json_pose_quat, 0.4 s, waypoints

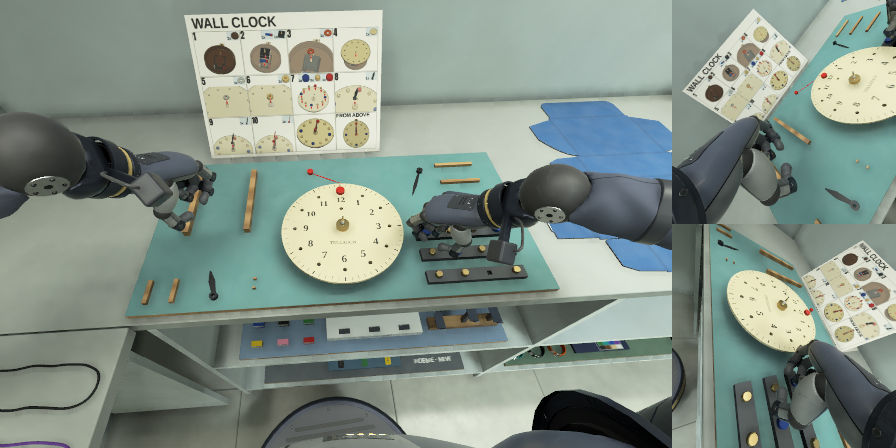R 402 -227 42, 0 0 -100, 70 71 0, 10, tips 17 29 106, 18 65 108, 6 44 73, -10 39 64, -22 39 59. L 455 167 140, 0 0 -100, -88 48 0, 11, tips 17 -29 107, 18 -65 108, 7 -44 74, -10 -41 66, -21 -39 60. Camera 122 -10 518, 59 -8 -80, -13 -99 0
{"right": {"position": [0.402, -0.227, 0.042], "rotation": [0.001, -0.380, -0.925, 0.001], "gripper": 0.010, "thumb": [0.017, 0.029, 0.106], "index": [0.018, 0.065, 0.108], "middle": [0.006, 0.044, 0.073], "ring": [-0.010, 0.039, 0.064], "little": [-0.022, 0.039, 0.059]}, "left": {"position": [0.455, 0.167, 0.140], "rotation": [0.001, 0.510, -0.860, 0.000], "gripper": 0.011, "thumb": [0.017, -0.029, 0.107], "index": [0.018, -0.065, 0.108], "middle": [0.007, -0.044, 0.074], "ring": [-0.010, -0.041, 0.066], "little": [-0.021, -0.039, 0.060]}}

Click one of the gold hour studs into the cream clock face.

{"right": {"position": [0.399, -0.231, 0.022], "rotation": [-0.001, -0.381, -0.924, 0.001], "index": [0.017, 0.065, 0.108], "middle": [0.006, 0.044, 0.074], "ring": [-0.010, 0.040, 0.065], "little": [-0.021, 0.039, 0.060]}, "left": {"position": [0.455, 0.167, 0.139], "thumb": [0.018, -0.029, 0.107], "ring": [-0.010, -0.040, 0.066]}}
